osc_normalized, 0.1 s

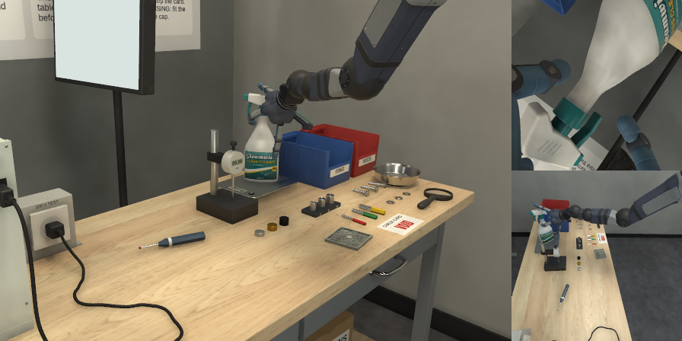R 335 -585 214, 41 -73 -55, 87 49 0, 63, tips 0 -40 146, 108 0 134, 0 39 147, -109 0 134. Base. Camera 183 885 535, 12 -94 -31, -99 -13 2

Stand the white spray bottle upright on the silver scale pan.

[-0.056, 0.099, 0.027, 0.000, 0.000, 0.000, 0.14, 0.000, 0.000, 0.000, 0.007, 0.000, -0.003, 0.000, 0.000, 0.000, 0.000, 0.000, 0.000, 0.000, 0.000, 0.000]
